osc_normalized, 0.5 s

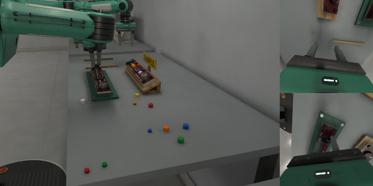R 481 167 871, 0 0 -100, 84 54 0, 29. L 677 311 944, 0 0 -100, -100 7 0, 60. Base. Camera 374 -1029 1179, 26 89 -37, 96 -28 0

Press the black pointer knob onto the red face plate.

[0.001, 0.001, -0.136, 0.000, 0.000, 0.000, 0.70, 0.000, 0.002, -0.002, 0.000, 0.000, 0.000, -0.08, 0.000, 0.000, 0.000]
